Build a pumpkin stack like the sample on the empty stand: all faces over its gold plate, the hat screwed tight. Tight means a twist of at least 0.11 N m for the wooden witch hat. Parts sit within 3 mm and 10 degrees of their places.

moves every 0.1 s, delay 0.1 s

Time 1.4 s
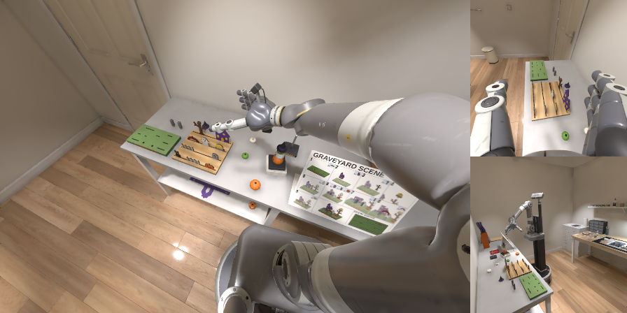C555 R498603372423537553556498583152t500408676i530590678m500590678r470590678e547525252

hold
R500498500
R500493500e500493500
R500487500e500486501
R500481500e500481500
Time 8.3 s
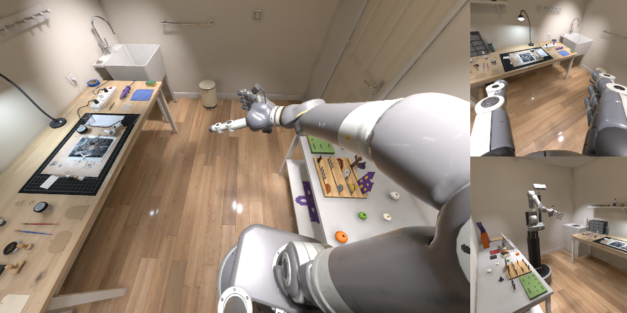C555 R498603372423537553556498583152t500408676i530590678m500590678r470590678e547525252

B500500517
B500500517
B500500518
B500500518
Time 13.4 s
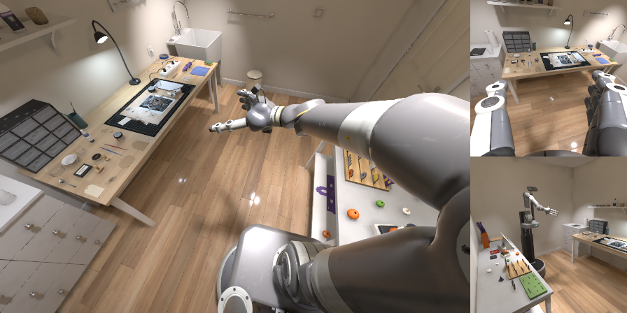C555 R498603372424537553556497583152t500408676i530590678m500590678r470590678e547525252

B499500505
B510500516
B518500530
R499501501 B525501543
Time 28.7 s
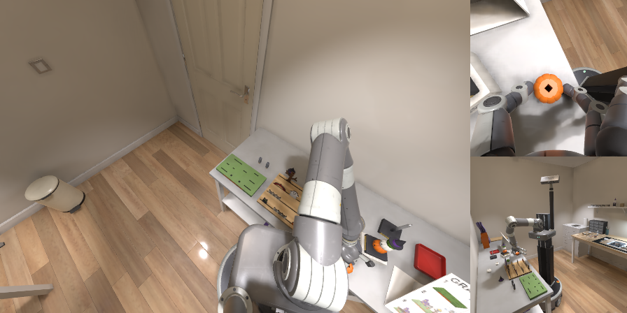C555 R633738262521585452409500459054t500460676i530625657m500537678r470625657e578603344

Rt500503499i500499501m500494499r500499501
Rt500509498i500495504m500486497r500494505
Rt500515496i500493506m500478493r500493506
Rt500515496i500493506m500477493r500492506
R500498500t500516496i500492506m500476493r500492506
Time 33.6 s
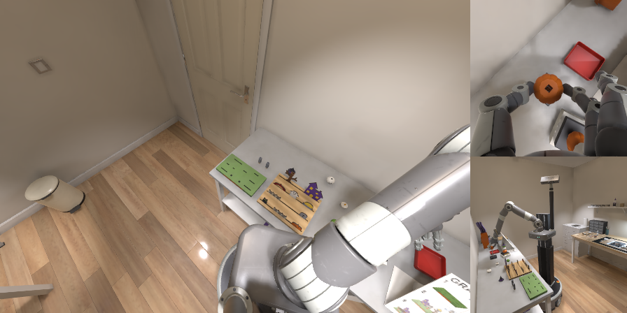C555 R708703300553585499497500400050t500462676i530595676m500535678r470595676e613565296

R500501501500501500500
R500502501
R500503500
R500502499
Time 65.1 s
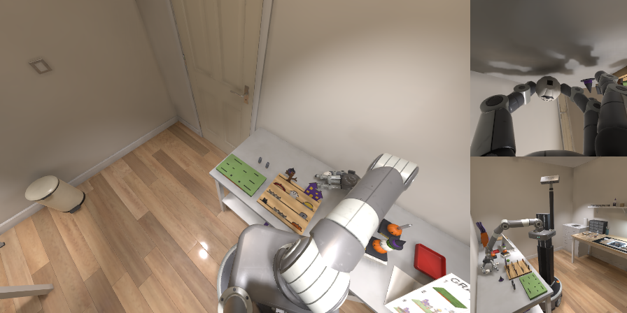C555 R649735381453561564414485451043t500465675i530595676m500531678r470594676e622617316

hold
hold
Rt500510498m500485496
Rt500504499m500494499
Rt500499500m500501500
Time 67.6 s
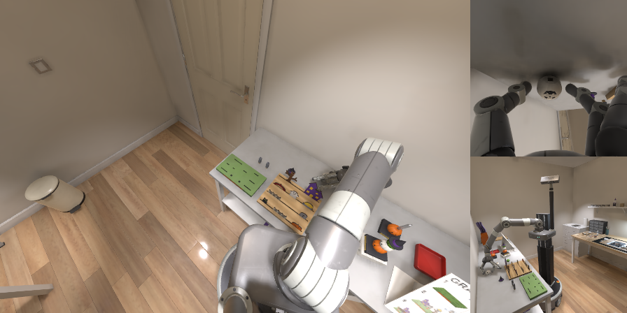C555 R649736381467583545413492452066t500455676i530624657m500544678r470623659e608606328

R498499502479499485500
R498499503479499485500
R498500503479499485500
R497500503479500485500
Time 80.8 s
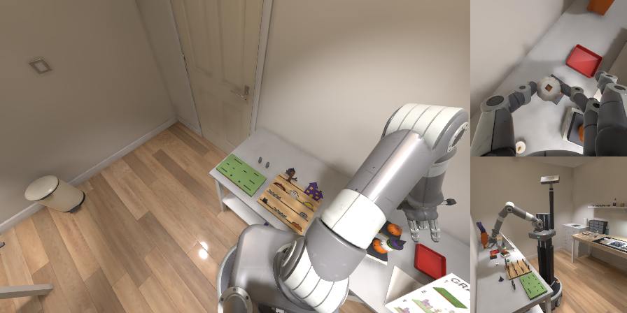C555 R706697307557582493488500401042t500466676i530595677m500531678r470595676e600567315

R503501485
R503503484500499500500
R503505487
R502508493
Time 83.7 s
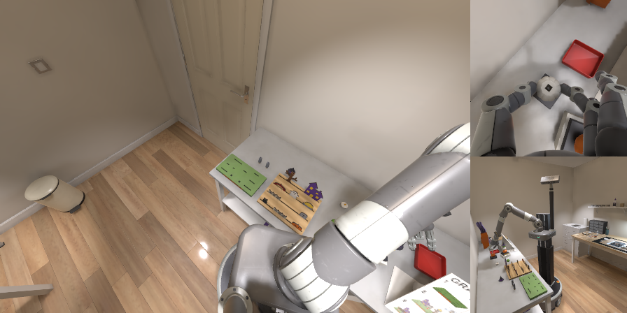C555 R707709300557582494489500401042t500466676i530595677m500531678r470595676e615569299

R500521500
R500518500
R500514500
R499510500
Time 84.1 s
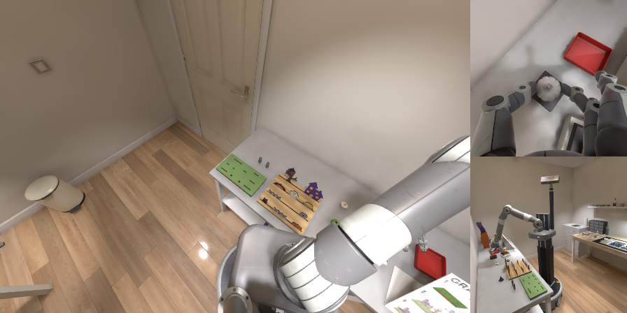C555 R707718300557582494489500401042t500466676i530595677m500531678r470595676e621575297

R499505500
hold
hold
R500500500t500511497m500482495
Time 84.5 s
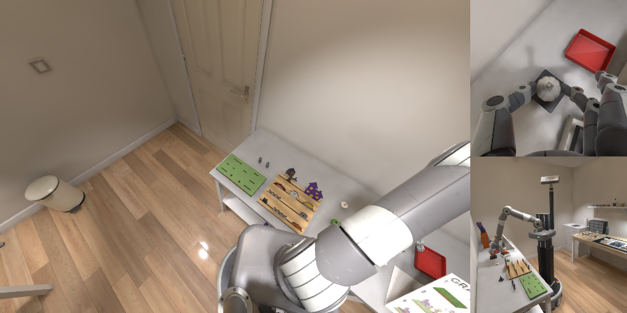C555 R707721300557582494489500401042t500466676i530595677m500531678r470595676e622577296

Rt500504499m500494499
Rt500499500m500501500
Rt500498500m500502500
Rt500497500m500503500
Rt500496500m500503500
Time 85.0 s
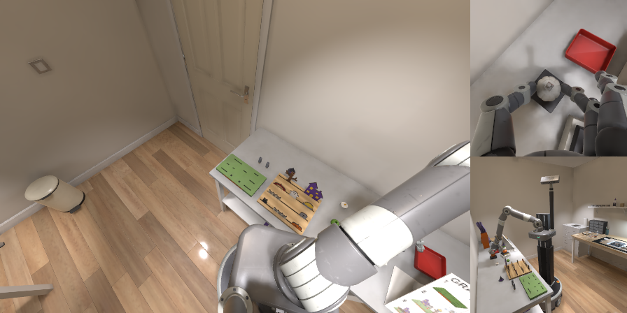C555 R707721300557582494489500401045t500464676i530595677m500533678r470595676e622577296

Rt500496500m500503500
Rt500498500i500507496m500503500r500507497
Rt500499500i500517491r500518490
Ri500519489r500520488
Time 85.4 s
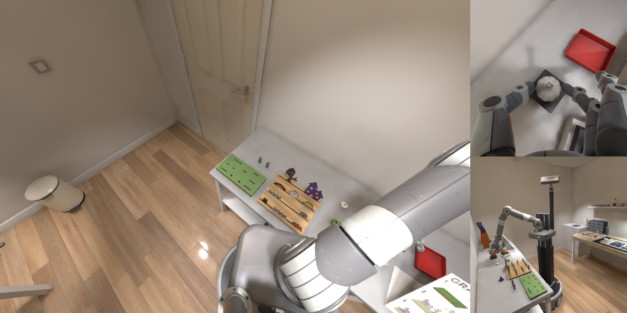C555 R707721300557582494489500401052t500461676i530598675m500537678r470598675e622577296

Ri500516490r500518488
Ri500511492r500514490
Ri500510492r500510492
Ri500508493r500506495
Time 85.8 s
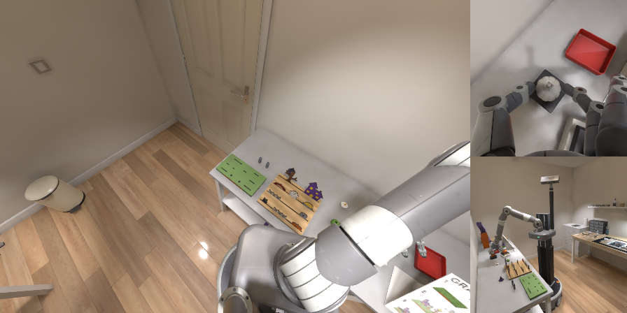C555 R707721300557582494489500401053t500461676i530618663m500537678r470621661e622577296

hold
R499498500t500496500i500504496m500504500r500504496
R496489500i500505496
R493479501500498500500
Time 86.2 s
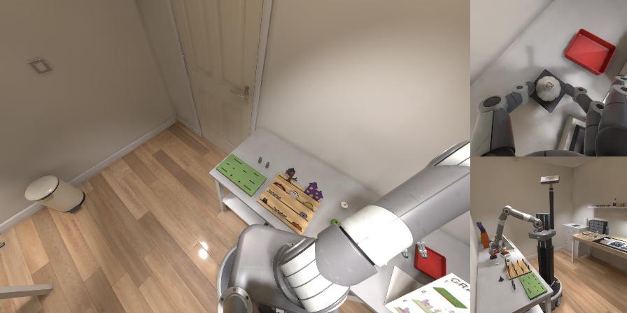C555 R707720300557582494489500401056t500460676i530621660m500539678r470621660e622577296

R490468501500492501500
R487463500500485502500i500501499
R483464502500479503500
R479469506500475504500
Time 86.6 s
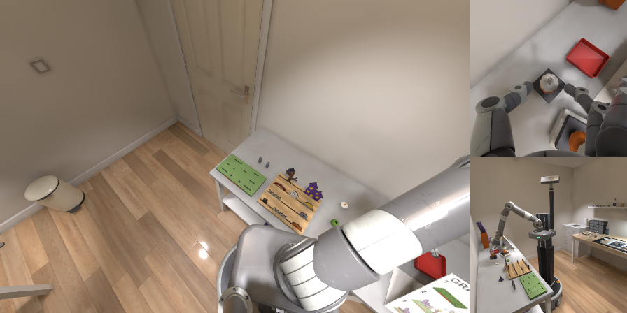C555 R702706301556583503505500400060t500457676i530625656m500541678r470621660e618564288

R476477510499474504500
R474485511499473503500
R473492511500473503500
R473496510500473503500
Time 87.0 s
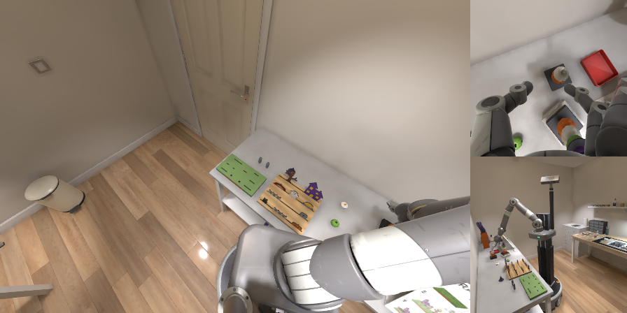C555 R691697305548585521543499410060t500457676i530625657m500541678r470621660e615554268

R473501510499473504500
R473505510499473504500
R474507508499474503500
R474509505499474502500
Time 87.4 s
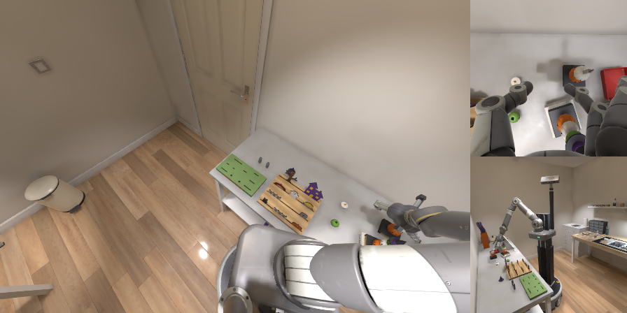C555 R678698310532588535575499434060t500457676i530625657m500541678r470621660e616554251

R473511504498473502500
R474513502498473502500
R474516500498474502500
R474517498498474502500
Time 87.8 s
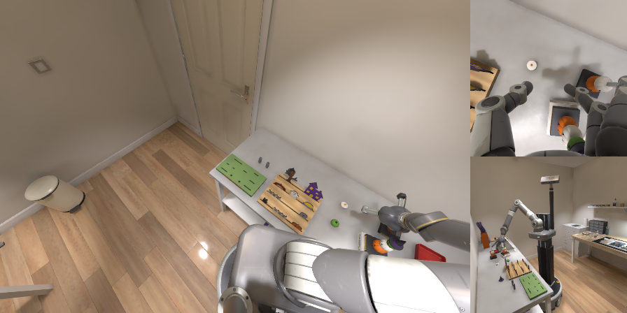C555 R667703311515590541595499469060t500457676i530625657m500541678r470621660e620559240

R473518495497474502500
R473520493497475501500
R475520490497477501500
R478519488498480500500e509516490
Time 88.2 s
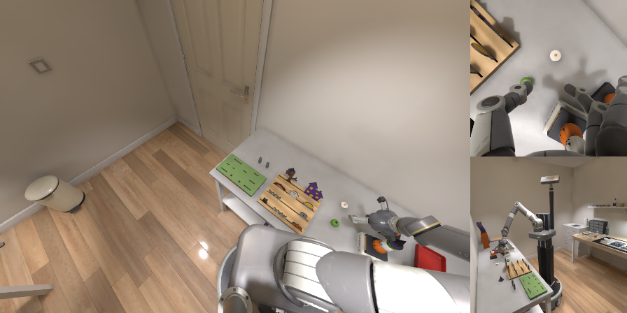C555 R654712309498592540600499507060t500457676i530625657m500541678r470621660e624566234

R483516489498485500500e507513491
R487512491498490500500e504509496
R493506495499495500500e502504499
Re501501500
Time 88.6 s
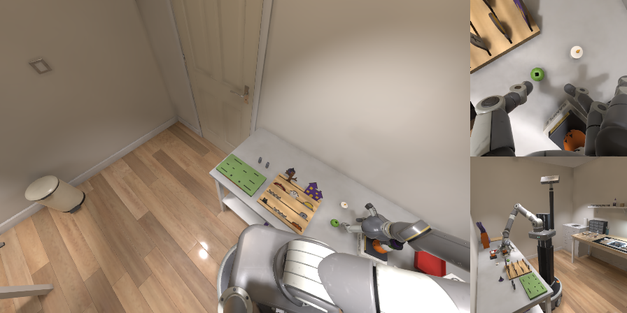C555 R647718304490593536596499528060t500457676i530625657m500541678r470621660e627572231

hold
hold
R494507501t500501500m500498500r500503497
R488514502m500499500r500505496
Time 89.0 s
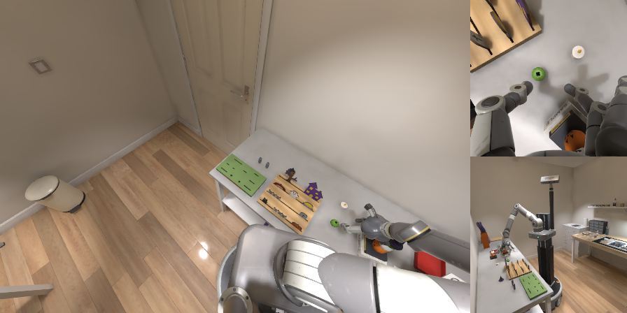C555 R647719304490593536596500528060t500457676i530625657m500541678r470621660e627573230

R485520503
R485522505r500504496
R488522505r500501499
R492521506
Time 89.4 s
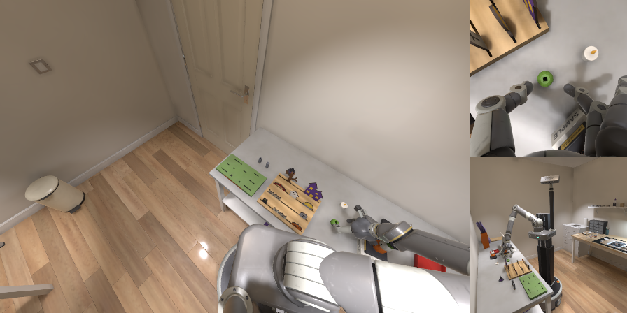C555 R640728306489593536596500528059t500458676i530625657m500540678r470625657e631577235

R496518506
R497515505
R498512504
R498509504
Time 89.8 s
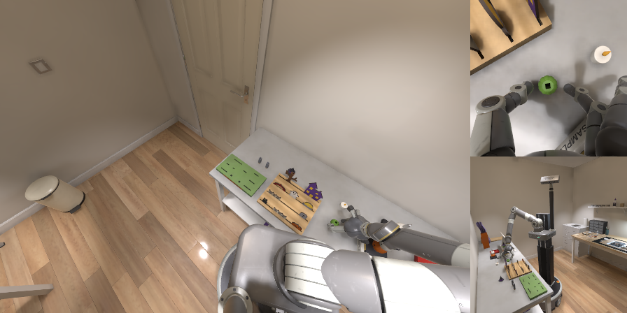C555 R638736308490593536596500528059t500458676i530625657m500540678r470625657e635582240

hold
R500501500
hold
hold
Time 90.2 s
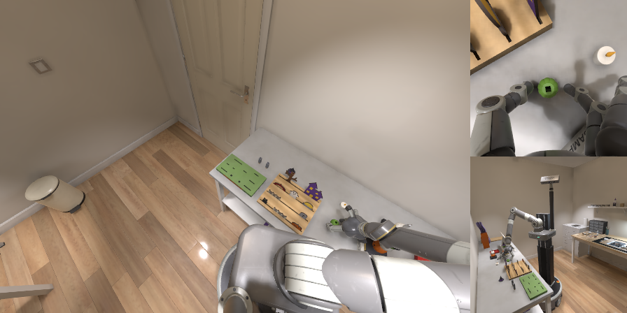C555 R638737309490593536596500528059t500458676i530625657m500540678r470625657e636584242

Rt500504500m500496500
Rm500495500
Rt500505500m500495500
Rt500505500m500495500
Rt500505500m500495500
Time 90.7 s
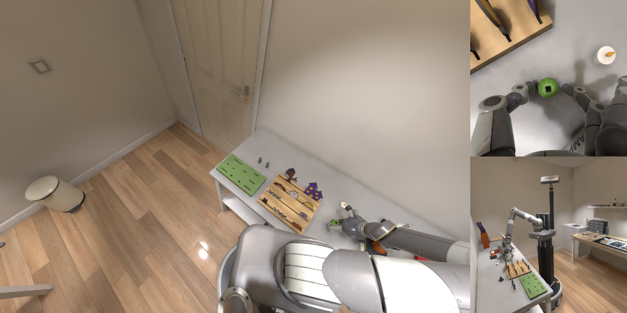C555 R638737309490593536596500528051t500462676i530625657m500536678r470625657e636584242

Rt500505500m500495500
Rt500505500m500495500
Rt500505500m500495500
Rt500504500m500495500
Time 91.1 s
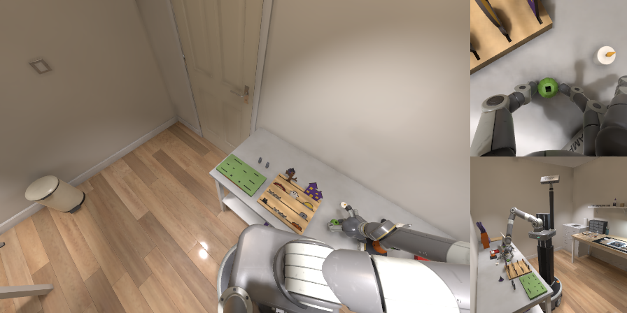C555 R638737309490593536596500528040t500467676i530625657m500530678r470625657e636584242

Rt500499500m500499500
Rt500505499i500498502m500491498r500497502
Rt500510497i500493506m500483494r500493506
R500498500t500515496m500477492r500493506
R500491500i500492506m500479492r500492506
R500482500t500516496i500492506m500479493r500492506
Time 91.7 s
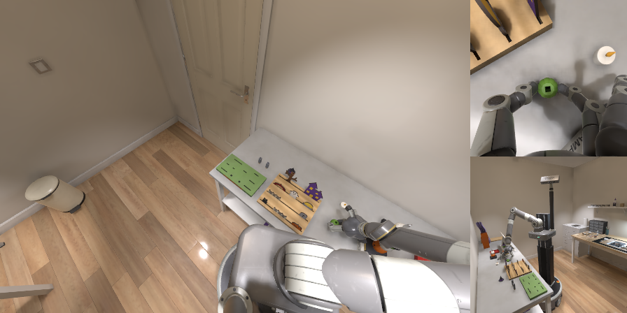C555 R638737309490593536596500528035t500468676i530620661m500527678r470620661e636584242

R502471501500504500500i500492506r500492506
R506462502500510501500i500492505r500492505
R515457503500516501500i500492505r500492505
R525456505500521500500i500492505r500492505
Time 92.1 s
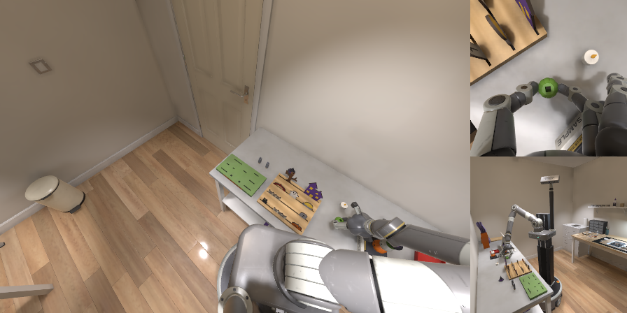C555 R640725309492593537598500521035t500469676i530611668m500527678r470611668e630573240

R533462505500524500500i500492505r500492505
R537469505500524500500i500492504r500492505
R540475503501524500500
R541479501501525500500
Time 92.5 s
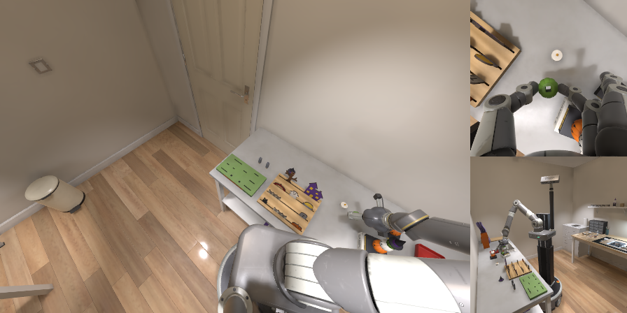C555 R654708311505593537599500486035t500469676i530601674m500527678r470601674e621559243

R542482498500525500500i500496502r500499500
R544485494500524499500
R545488489500524499500
R546491483500524500500r500498500
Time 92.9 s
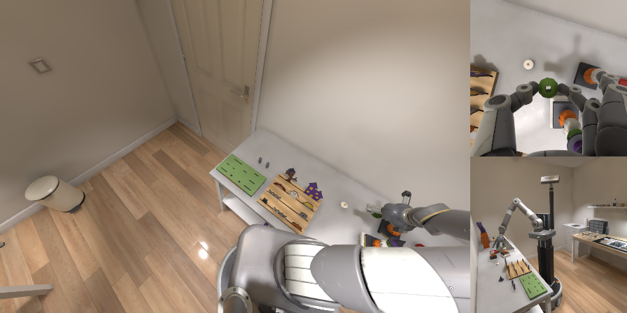C555 R673700310518593533587501450035t500469676i530596676m500527678r470598675e617555251

R541495478499521499500
R533498476499517499500r500497501
R523499479500512499500
R514500483500507499500
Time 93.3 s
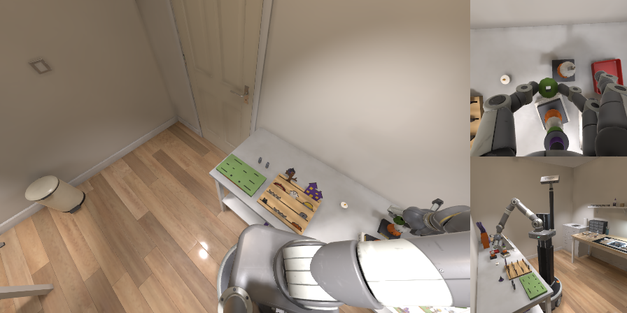C555 R691697301528593525566501425035t500469676i530595677m500527678r470595676e617555257

R506501490
R501501497499501500500
hold
hold
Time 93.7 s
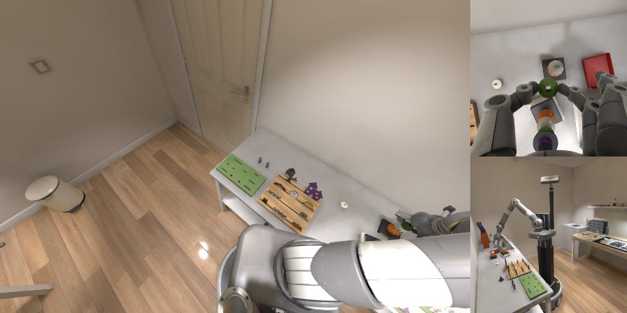C555 R695698296529593523561500421035t500469676i530595677m500527678r470595676e618556257

R508500502
R517500504
R521501505500499500500e509511499
R521501504
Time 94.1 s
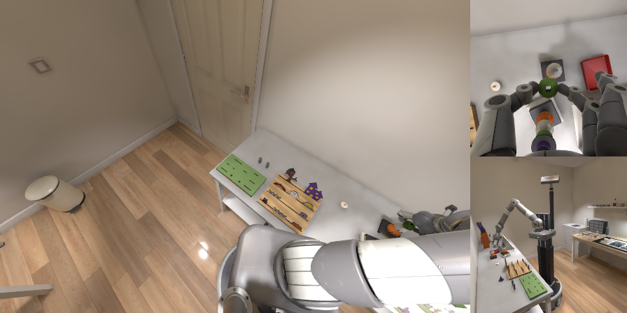C555 R698697297530593523561500421035t500469676i530595677m500527678r470594676e620557258

R519502503500500499500
R515504504
R510507503
R505510501
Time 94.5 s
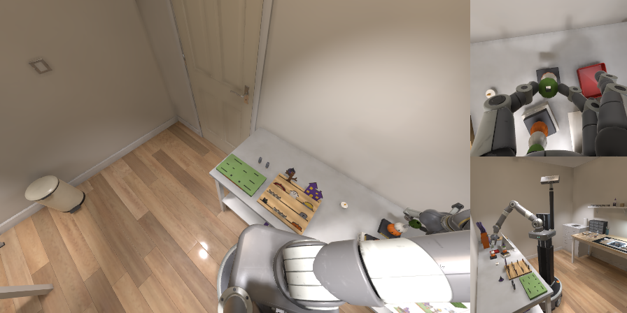C555 R707699299530593523561500421035t500469676i530595677m500527678r470594676e623562258

R502510500
R500508500
hold
hold
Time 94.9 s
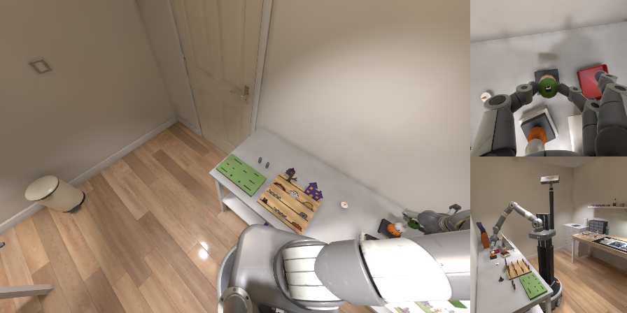C555 R708703299530593523561500421035t500469676i530595677m500527678r470594676e626565259

hold
hold
R500500501
R500501501
R500503500500499500500
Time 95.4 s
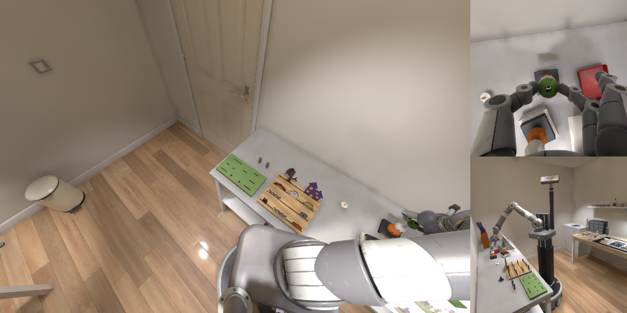C555 R708703300530593523561500421035t500469676i530595677m500527678r470594676e626565259

R500503500
R500502500
R500502500
R500503500
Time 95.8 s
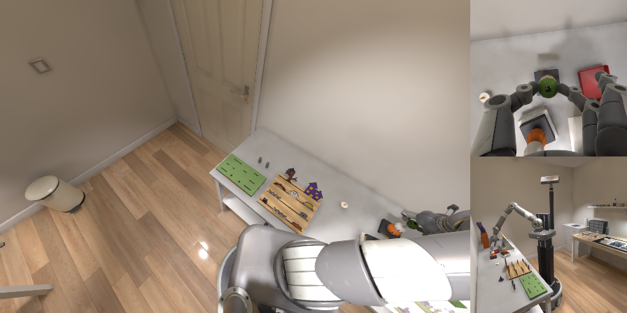C555 R708704300530593523562500422035t500469676i530595677m500527678r470594676e626566259

R500503500
R500503500
R500503500
R500504500
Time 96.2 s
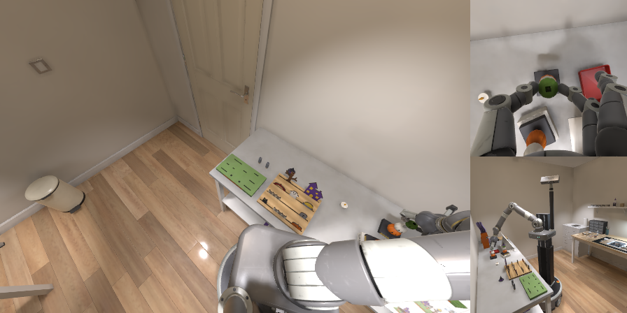C555 R708705300530593523562500422035t500469676i530595677m500527678r470594676e627567259

R500505500
R500505500
R500504500
R500504500
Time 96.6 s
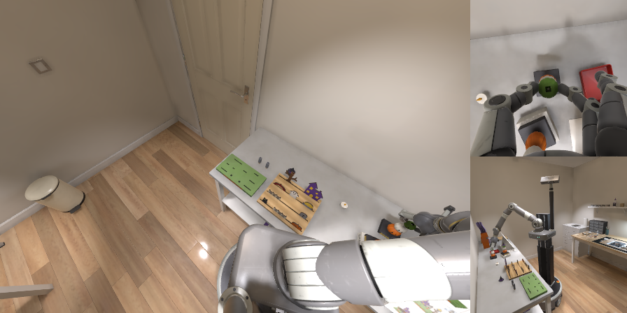C555 R708708300530593523562500422035t500469676i530595677m500527678r470594676e628568259

R500505500
R500505500
R500505500
R500505500
